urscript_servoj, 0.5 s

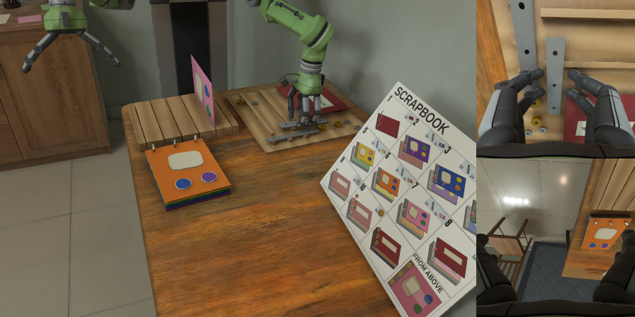R joints 17 -26 71 78 55 -133 -70, 497 -300 241, 34 0 -94, -23 97 -9, 126, tips 18 -101 127, 18 101 130, -18 102 128, -18 -103 128. L joints 18 -23 68 43 40 -108 28, 452 297 36, 2 -9 -100, -98 -21 0, 36, tips 18 26 146, 18 -26 146, -18 -26 146, -18 26 146. Torso joints 744. Base. Camera 1462 -30 654, -80 11 -59, 14 99 0
servoj([0.3006, -0.4479, 1.2446, 1.3700, 0.9534, -2.3151, -1.2285]) # right
rq_move(0) # right
set_thumb([0.018, -0.101, 0.127]) # right
set_index([0.018, 0.101, 0.130]) # right
set_middle([-0.018, 0.102, 0.128]) # right
set_ring([-0.018, -0.103, 0.128]) # right
servoj([0.3213, -0.3930, 1.1908, 0.7423, 0.6910, -1.8799, 0.4831]) # left
rq_move(183) # left
set_thumb([0.018, 0.026, 0.146]) # left
set_index([0.018, -0.026, 0.146]) # left
set_middle([-0.018, -0.026, 0.146]) # left
set_ring([-0.018, 0.026, 0.146]) # left
set_torso([0.744])
set_base([0.000, 0.000, 0.0000])

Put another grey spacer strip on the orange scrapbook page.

servoj([0.2999, -0.4465, 1.2442, 1.3687, 0.9528, -2.3149, -1.2281]) # right
set_index([0.018, 0.102, 0.128]) # right
set_middle([-0.018, 0.102, 0.129]) # right
set_ring([-0.018, -0.102, 0.128]) # right
servoj([0.3212, -0.3739, 1.1513, 0.7325, 0.6696, -1.8350, 0.4584]) # left
rq_move(187) # left
set_thumb([0.018, 0.024, 0.146]) # left
set_index([0.018, -0.024, 0.146]) # left
set_middle([-0.018, -0.025, 0.146]) # left
set_ring([-0.018, 0.024, 0.146]) # left
set_base([0.000, 0.000, -0.0001])
